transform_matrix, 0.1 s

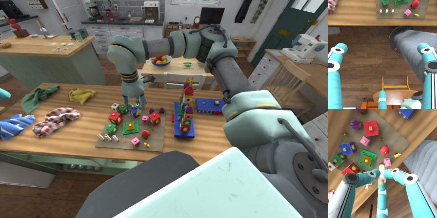R 458 -73 290, 0 0 -100, -92 39 0, 9, tips 0 -13 146, 10 6 146, -11 6 146. L 371 261 532, 0 0 -100, 0 -100 0, 142, tips 0 82 147, 71 -41 147, -71 -41 147. Base. Head -26 49. Camera 96 -33 670, 58 -28 -76, -44 -90 0
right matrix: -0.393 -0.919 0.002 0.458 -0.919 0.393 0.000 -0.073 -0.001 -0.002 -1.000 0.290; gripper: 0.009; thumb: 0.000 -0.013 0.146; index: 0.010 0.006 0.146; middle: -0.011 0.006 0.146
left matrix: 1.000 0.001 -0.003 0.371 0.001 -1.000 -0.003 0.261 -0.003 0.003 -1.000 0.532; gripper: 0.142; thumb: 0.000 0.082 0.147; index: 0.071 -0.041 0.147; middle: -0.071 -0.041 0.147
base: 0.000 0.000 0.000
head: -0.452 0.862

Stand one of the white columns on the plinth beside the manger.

right matrix: -0.399 -0.917 -0.001 0.456 -0.917 0.399 -0.003 -0.122 0.003 -0.001 -1.000 0.332; gripper: 0.000; thumb: 0.000 0.002 0.138; index: -0.009 -0.006 0.133; middle: 0.008 -0.005 0.134
left matrix: 1.000 0.001 -0.002 0.371 0.001 -1.000 -0.003 0.261 -0.002 0.003 -1.000 0.532
head: -0.450 0.862
